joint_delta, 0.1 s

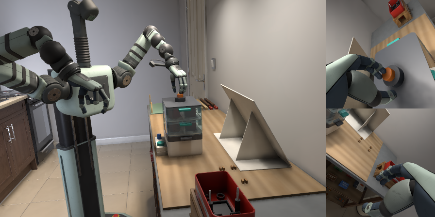R joints 156 62 48 107 61 -23 -69, 474 -294 296, 1 0 -100, 87 49 1, 49, tips 13 8 104, 20 70 105, 6 70 105, -9 33 55. L joints 159 36 37 118 39 -13 -29, 480 168 278, -1 -1 -100, -95 32 0, 35, tips 13 -16 104, 20 -65 105, 5 -63 105, -8 -34 55. Torso joints 756. Base. Camera 1087 -754 462, -59 78 -23, 80 59 -6

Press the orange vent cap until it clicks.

R498498500498498500500501t500500500i500500500m500500500r500500500 L489500495503497508499502t500500500i500499500m500498501r500500500 B500500500
